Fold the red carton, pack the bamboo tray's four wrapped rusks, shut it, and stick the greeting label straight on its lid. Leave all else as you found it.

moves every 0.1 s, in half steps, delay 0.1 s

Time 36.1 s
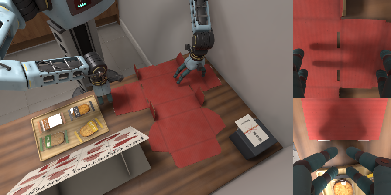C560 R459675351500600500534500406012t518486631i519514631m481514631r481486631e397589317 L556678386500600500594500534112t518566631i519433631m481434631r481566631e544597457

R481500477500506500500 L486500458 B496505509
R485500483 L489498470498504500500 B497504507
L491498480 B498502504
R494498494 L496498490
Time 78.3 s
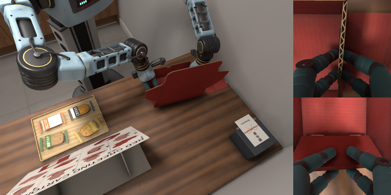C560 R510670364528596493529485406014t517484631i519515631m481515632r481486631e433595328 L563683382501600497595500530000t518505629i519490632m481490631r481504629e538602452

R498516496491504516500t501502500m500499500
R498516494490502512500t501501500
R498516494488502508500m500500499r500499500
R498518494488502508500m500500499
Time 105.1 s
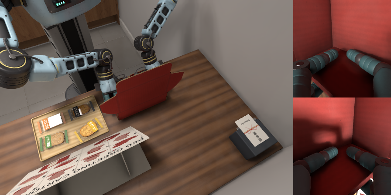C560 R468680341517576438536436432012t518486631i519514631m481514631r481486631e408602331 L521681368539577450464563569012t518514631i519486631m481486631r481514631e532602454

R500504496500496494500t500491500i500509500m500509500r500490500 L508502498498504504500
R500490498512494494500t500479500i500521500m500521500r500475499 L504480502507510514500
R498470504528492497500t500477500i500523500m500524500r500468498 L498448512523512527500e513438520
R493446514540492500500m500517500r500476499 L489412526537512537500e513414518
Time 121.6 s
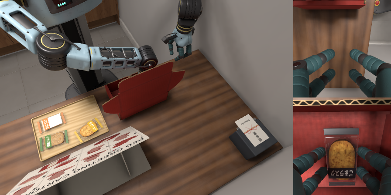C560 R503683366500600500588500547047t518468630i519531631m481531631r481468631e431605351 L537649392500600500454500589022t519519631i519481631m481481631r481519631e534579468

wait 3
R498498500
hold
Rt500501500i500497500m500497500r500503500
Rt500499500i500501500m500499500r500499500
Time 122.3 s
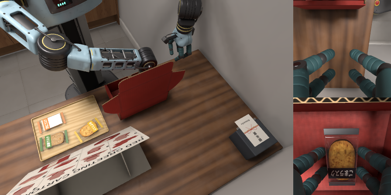C560 R503684366500600500588500547049t518467631i519532631m481532631r481467631e431605351 L537649392500600500454500589022t519519631i519481631m481481631r481519631e534579468

Rt500498500i500502500m500502500r500498500
Rt500496500i500504500m500504500r500496500
Rt500494500i500507500m500508500r500494500
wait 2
Rm500502500
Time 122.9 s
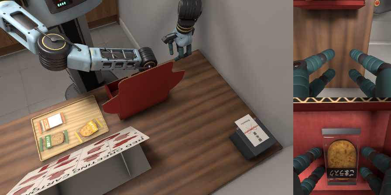C560 R503684366500600500588500547060t518461631i519538631m481538631r481462631e431605351 L537649392500600500454500589022t519519631i519481631m481481631r481519631e534579468

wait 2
R498488500
R498470500
R496440500
R496412500e495456480
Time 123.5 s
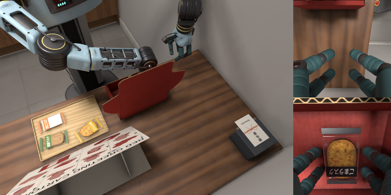C560 R503682366500600500588500547062t518461631i519539631m481539631r481461631e431604351 L537649392500600500454500589022t519519631i519481631m481481631r481519631e534579468

R490390496500504500500e489442472
R482378493502510502500e483434469
R453392478502528502500
R416426457500552502500
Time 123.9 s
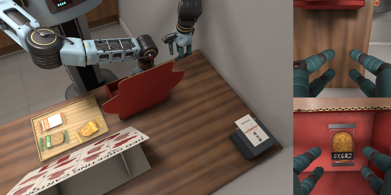C560 R502667365500600500589500545062t518461631i519539631m481539631r481461631e429596346 L537649392500600500454500589022t519519631i519481631m481481631r481519631e534579468

R382462438500574500500
R361486427500588500500
R353496425502592502500e365486423
R353500425502594502500e362488437
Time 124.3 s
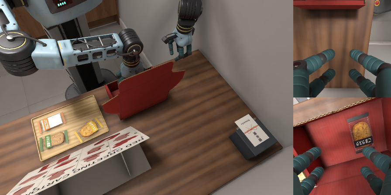C560 R487657357501600499599499512062t518461631i519539631m481539631r481461631e414590333 L537649392500600500454500589022t519519631i519481631m481481631r481519631e534579468

R353502425502594502500e356490451
R353502423500596502500e353494468
R361504415500594502500e355498479
R374508403502590502500e368502491
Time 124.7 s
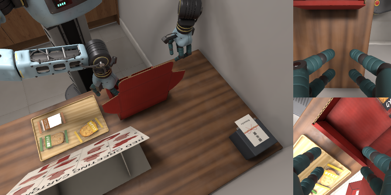C560 R461657343501600500589499455062t518461631i519539631m481539631r481461631e384588323 L537649392500600500454500589022t519519631i519481631m481481631r481519631e534579468

R408526399502572502500
R448552406500548504500
R483568423
R502566444498510502500
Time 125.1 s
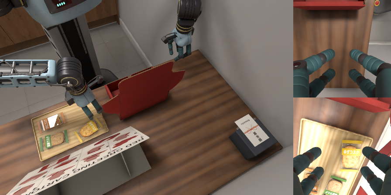C560 R447662327500600500566500425062t518461631i519539631m481539631r481461631e373590323 L537649392500600500454500589022t519519631i519481631m481481631r481519631e534579468

R507548464
R503528482
hold
hold
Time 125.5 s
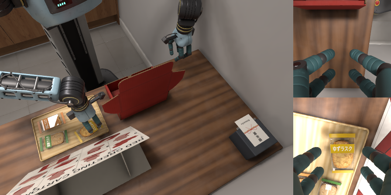C560 R448670321500600500564500423062t518461631i519539631m481539631r481461631e374593323 L537649392500600500454500589022t519519631i519481631m481481631r481519631e534579468

hold
hold
R486520493
R475542485
R471560483
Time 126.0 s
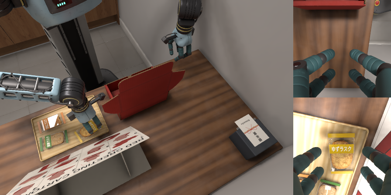C560 R448671321500600500564500423062t518461631i519539631m481539631r481461631e374593323 L537649392500600500454500589022t519519631i519481631m481481631r481519631e534579468

R476562489
R478546503
R480526513e496502500
R486516513e496500500
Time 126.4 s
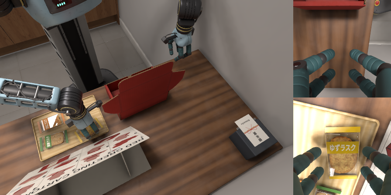C560 R443681319500600500564500423062t518461631i519539631m481539631r481461631e372597323 L537649392500600500454500589022t519519631i519481631m481481631r481519631e534579468

R494516506
hold
Rm500499500
hold
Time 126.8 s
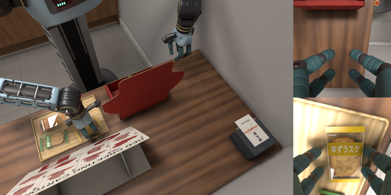C560 R442683320500600499564500423062t518461631i519539631m481539631r481461631e372597323 L537649392500600500454500589022t519519631i519481631m481481631r481519631e534580468

hold
hold
Rt500507501i500494501m500494500r500506500
Rt500502500i500497500m500498500r500502500
Rt500505500i500492500m500492500r500508500
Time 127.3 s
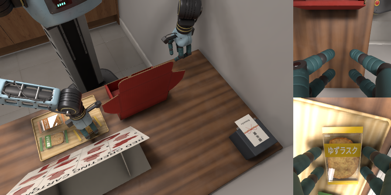C560 R442683320500600500564500423057t518464631i519537631m481536631r481463631e372597323 L537649392500600500454500589022t519519631i519481631m481481631r481519631e534579468

Rt500501500i500499500m500499500r500501500
Rt500505499i500494499m500494499r500506499
Rt500507499i500490498m500490498r500511498
Ri500490499
Rr500509499
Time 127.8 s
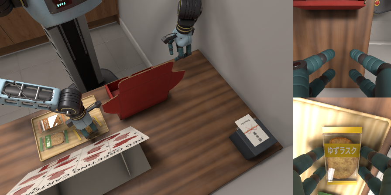C560 R442683320500600500564500423052t518466630i519534631m481534631r481466631e372597323 L537649392500600500454500589022t519519631i519481631m481481631r481519631e534579468

hold
hold
hold
hold
R496480504
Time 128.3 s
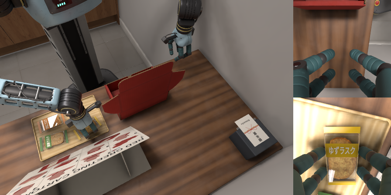C560 R442683320500600500564500423048t518468630i519532631m481531630r481468631e372597323 L537649392500600500454500589022t519519631i519481631m481481631r481519631e534579468

R494458508
R493428514
R491406520500498500500
R491388526500494500500
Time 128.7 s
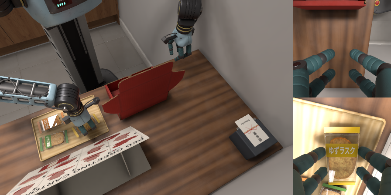C560 R442676321500600499564499423047t518468630i519531631m481531630r481468631e370595323 L537649392500600500454500589022t519519631i519481631m481481631r481519631e534579468

R497386538502488500500e484460501
R520408561502466502500e514466495
R547438582502442502500e552474494
R573470589500422502500
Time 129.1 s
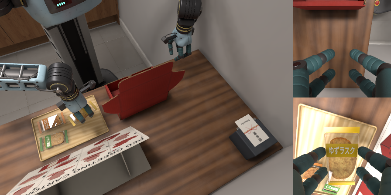C560 R443659328501600500572500431047t518468630i519531631m481531630r481468631e367589324 L537649392500600500454500589022t519519631i519481631m481481631r481519631e534579468

R593488587500412502500
R605496578500406500500
R613500574502402500500
R615500570502402498500m500495500e629504523
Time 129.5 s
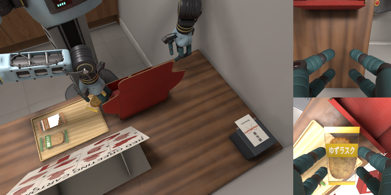C560 R460657343499600500598501480047t518468630i519531631m481531630r481468631e388588323 L537649392500600500454500589022t519519631i519481631m481481631r481519631e534579468

R615500566502404498500e625502533
R606502560500412498500
R592506553500422498500
R568516539500442498500m500494499
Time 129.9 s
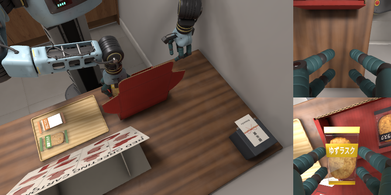C560 R478658353499600500595501531047t518468630i519531631m481531631r481468631e407589329 L537649392500600500454500589022t519519631i519481631m481481631r481519631e534579468

R545524526500460498500
R523522513
hold
hold
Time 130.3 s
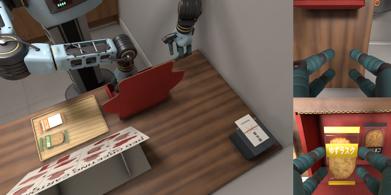C560 R484661356499600500588501547047t518468630i519531631m481531631r481468631e413591332 L537649392500600500454500589022t519519631i519481631m481481631r481519631e534579468

R498500500500500498500
R498500500500500498500
hold
R496510500
R496530500
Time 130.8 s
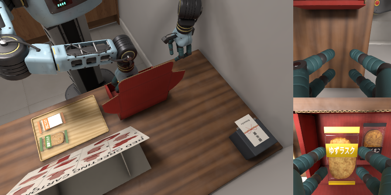C560 R484662356500600500588500547047t518468630i519531631m481531631r481468631e413591332 L537649392500600500454500589022t519519631i519481631m481481631r481519631e534579468

R496554500
R496574500
R496582500
R496578500e510536512
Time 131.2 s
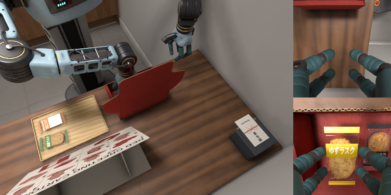C560 R484672356500600500588500547047t518468630i519531631m481531631r481468631e414597333 L537649392500600500454500589022t519519631i519481631m481481631r481519631e534579468

R496570500e510530512
R498558500
R498542500
hold
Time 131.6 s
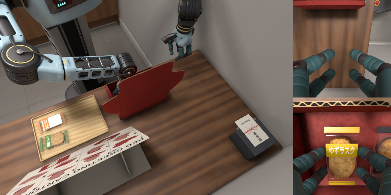C560 R484682356500600500588500547047t518468630i519531631m481531631r481468631e415600335 L537649392500600500454500589022t519519631i519481631m481481631r481519631e534579468

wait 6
R496498500
hold
hold
hold
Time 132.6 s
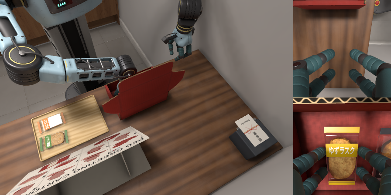C560 R484684356500600500588500547047t518468630i519531631m481531631r481468631e415602335 L537649392500600500454500589022t519519631i519481631m481481631r481519631e534580468

Rt500502500i500496499m500496499r500505499
Rt500501500i500499500m500499500r500502500
Rt500499500i500501500m500501500r500499500
Rt500497500i500503500m500503500r500497500
Rt500495500i500505500m500505500r500495500
Rt500493500i500507500m500507500r500493500
Rt500496500i500505500r500496500
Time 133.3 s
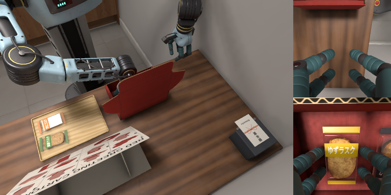C560 R484684356500600500588500547057t518463631i519536631m481536631r481463631e415602335 L537649392500600500454500589022t519519631i519481631m481481631r481519631e534580468

hold
hold
hold
R498496500
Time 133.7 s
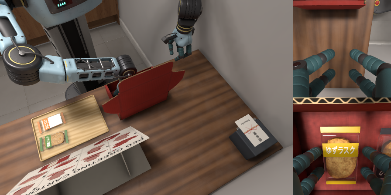C560 R484684356500600500588500547061t518461630i519539631m481539631r481461631e415602335 L537649392500600500454500589022t519519631i519481631m481481631r481519631e534580468

R498480500
R498456500
R498424500
R494398500
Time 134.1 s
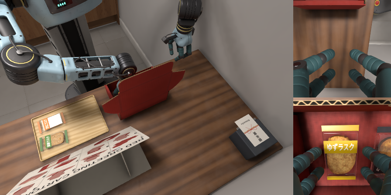C560 R484678356500600500588500547061t518461630i519539631m481539631r481461631e414599334 L537649392500600500454500589022t519519631i519481631m481481631r481519631e534580468

R482382495500508500500e477438479
R463380487500522500500
R425410473500548500500
R386448460500574502500
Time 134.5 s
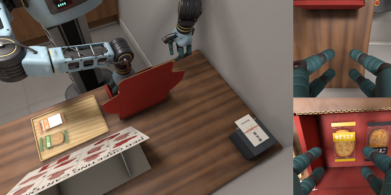C560 R481661355501600499591500541061t518461630i519539631m481539631r481461631e411592331 L537649392500600500454500589022t519519631i519481631m481481631r481519631e534580468

R356480449502592502500
R344494446502600502500
R342498446502602502500e337494478
R342500446500602502500e336494494
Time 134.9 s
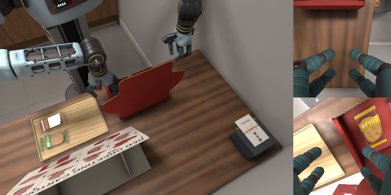C560 R456657345501600500599499486062t518461630i519539631m481539631r481461631e384588323 L537649392500600500454500589022t519519631i519481631m481481631r481519631e534580468

R342502446500602502500e332500510
R340504446500602502500e331506528
R340510446502600502500e334508546
R344520446502596502500
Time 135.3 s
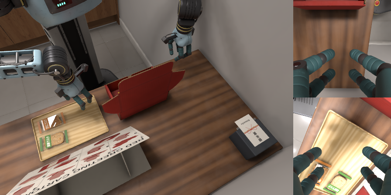C560 R434657337501600500580499440062t518461630i519539631m481539631r481461631e363588324 L537649392500600500454500589022t519519631i519481631m481481631r481519631e534579468

R364540451500576502500
R388558458500552502500
R419564469500528504500
R447556478500514502500
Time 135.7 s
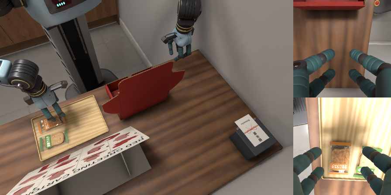C560 R413664329501600500550500414061t518461630i519539631m481539631r481461631e340590334 L537649392500600500454500589022t519519631i519481631m481481631r481519631e534579468

R470536489
R486518497
hold
hold
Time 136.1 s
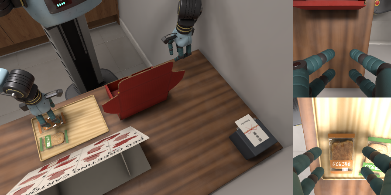C560 R408670327500600500547500412061t518461630i519539631m481539631r481461631e335591337 L537649392500600500454500589022t519519631i519481631m481481631r481519631e534579467

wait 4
R500500502
hold
hold
R488516496
R476532493500502500500
R470550491
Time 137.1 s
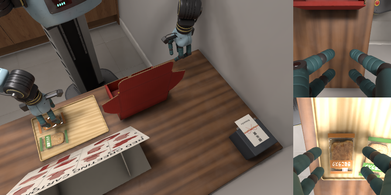C560 R407671327500600500547500412061t518461630i519539631m481539631r481461631e335592338 L537649392500600500454500589022t519519631i519481631m481481631r481519631e534579467

R474558493
R484556495
R492548498
R496532500
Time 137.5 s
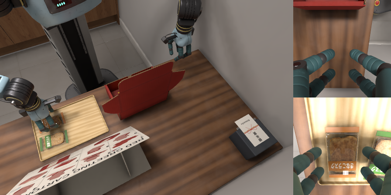C560 R404679325500600500546500411061t518461630i519539631m481539631r481461631e335593338 L537649392500600500454500589022t519519631i519481631m481481631r481519631e534579468

hold
R500504502
hold
hold
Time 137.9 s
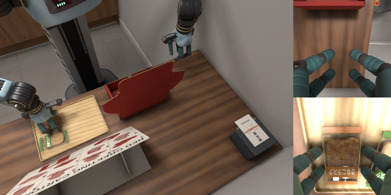C560 R403684325500600500546500411061t518461630i519539631m481539631r481461631e336593337 L537649392500600500454500589022t519519631i519481631m481481631r481519631e534579467

Rt500511500i500489500m500489500r500511500
Rt500504500i500494500m500494500r500506500
Rt500504500i500499500m500496500
Ri500495500m500496500r500504500
Rt500506500i500490499m500490499r500509499
